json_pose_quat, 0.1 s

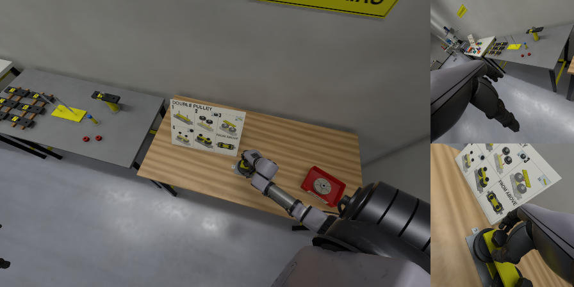R 326 -394 968, -1 -1 -100, 92 -40 0, 51, tips 15 14 124, 23 79 125, 5 80 125, -11 40 66, -27 38 59. L 592 425 1312, 0 0 -100, -100 0 0, 96, tips 15 12 123, 26 -105 124, 5 -106 125, -16 -106 122, -40 -102 103. Base. Camera 205 -43 1883, 32 -30 -90, -69 -73 0
{"right": {"position": [0.326, -0.394, 0.968], "rotation": [0.000, 0.835, 0.550, -0.005], "gripper": 0.051, "thumb": [0.015, 0.014, 0.124], "index": [0.023, 0.079, 0.125], "middle": [0.005, 0.080, 0.125], "ring": [-0.011, 0.040, 0.066], "little": [-0.027, 0.038, 0.059]}, "left": {"position": [0.592, 0.425, 1.312], "rotation": [0.000, 0.707, -0.707, 0.000], "gripper": 0.096, "thumb": [0.015, 0.012, 0.123], "index": [0.026, -0.105, 0.124], "middle": [0.005, -0.106, 0.125], "ring": [-0.016, -0.106, 0.122], "little": [-0.040, -0.102, 0.103]}, "base": [0.000, 0.000, 0.000]}

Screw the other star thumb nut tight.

{"right": {"position": [0.326, -0.396, 0.969], "rotation": [0.000, 0.716, 0.698, -0.001], "thumb": [0.014, 0.013, 0.124], "index": [0.023, 0.080, 0.125], "ring": [-0.012, 0.040, 0.066]}}
